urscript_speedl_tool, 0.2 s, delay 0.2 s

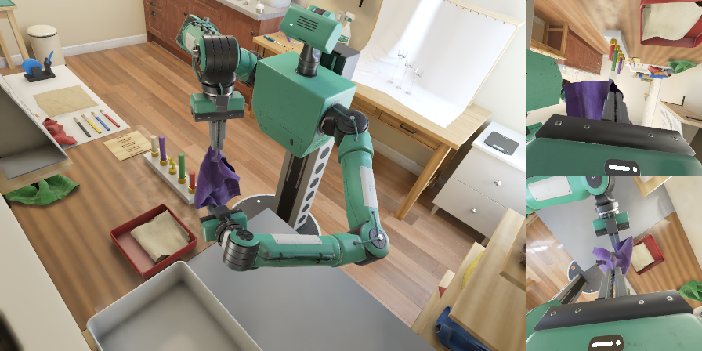R -42 478 619, 5 99 -12, -93 0 -36, 4. L -46 684 600, -40 32 86, -90 1 -43, 2. Base. Camera 1727, 10 67 74, 99 -14 0

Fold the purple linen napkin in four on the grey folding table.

speedl(in_tool([-0.050, 0.029, -0.006, -0.06, -0.04, 0.39]), a=5) # right
rq_move(240) # right
speedl(in_tool([-0.102, -0.019, -0.127, -0.06, 0.47, -0.01]), a=5) # left
rq_move(255) # left
set_base([0.000, 0.000, 0.00])
